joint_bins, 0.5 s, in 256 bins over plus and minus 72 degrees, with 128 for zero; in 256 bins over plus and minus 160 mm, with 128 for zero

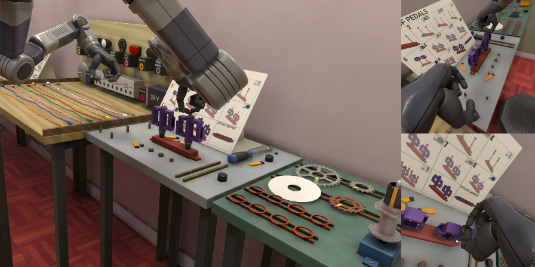R joints 33 44 -93 102 8 -89 79, 462 -73 134, 0 1 -100, 97 -23 0, 0, tips 16 35 107, 20 55 108, 6 45 63, -11 43 56, -22 42 51. L joints 73 26 -48 93 68 -108 -39, 369 264 179, -32 -34 -88, -73 69 0, 14, tips 18 -27 106, 17 -67 108, 6 -44 74, -10 -40 66, -21 -39 60. Torso joints 691. Base. Camera -260 -757 390, 72 63 -30, 68 -73 9

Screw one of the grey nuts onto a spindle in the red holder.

92 124 160 104 124 89 175 0 128 128 128 128 128 128 128 128 128 128 128 128 128 128 128 128 128 128 128 128 128 128 36 128 128 128 128 128 128 128 128 128 128 128 128 128 128 128 128 128 128 128
